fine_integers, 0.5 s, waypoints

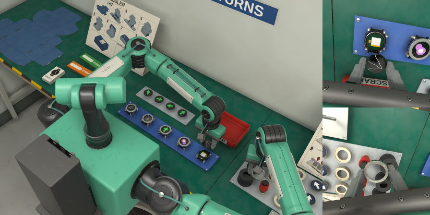R 398 -402 133, 0 0 -100, -34 94 0, 49. L 446 -165 62, 0 1 -100, 3 100 1, 42. Base. Camera -328 -562 1226, 52 42 -74, 62 -78 -2
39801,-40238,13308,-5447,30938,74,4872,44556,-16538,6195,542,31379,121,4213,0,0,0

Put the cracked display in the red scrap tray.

39818,-40244,13308,-5449,30942,70,3888,55550,-14128,6424,533,31376,131,3857,0,5,-1
